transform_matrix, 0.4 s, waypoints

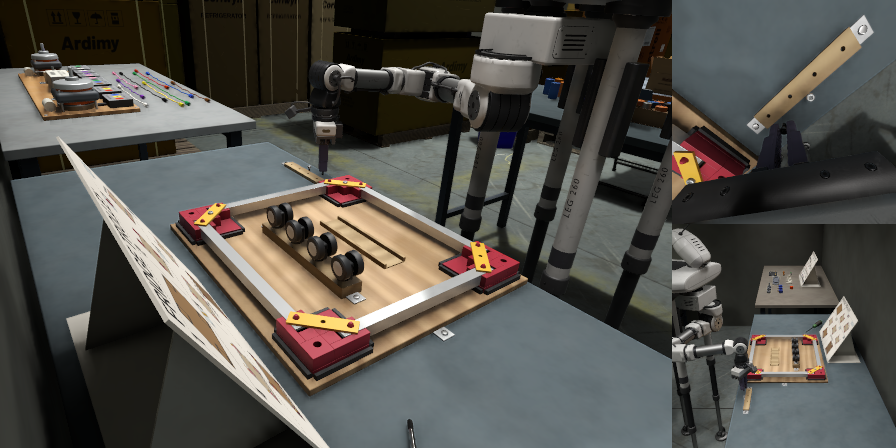R 530 -273 26, 0 0 -100, -26 -97 0, 10. Base. Camera 917 779 420, -34 -83 -45, -93 36 5
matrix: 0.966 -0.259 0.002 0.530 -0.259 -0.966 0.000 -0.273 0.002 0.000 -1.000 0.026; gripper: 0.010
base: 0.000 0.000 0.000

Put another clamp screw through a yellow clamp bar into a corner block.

matrix: 1.000 0.017 0.002 0.535 0.017 -1.000 0.001 -0.201 0.002 -0.001 -1.000 0.070; gripper: 0.000
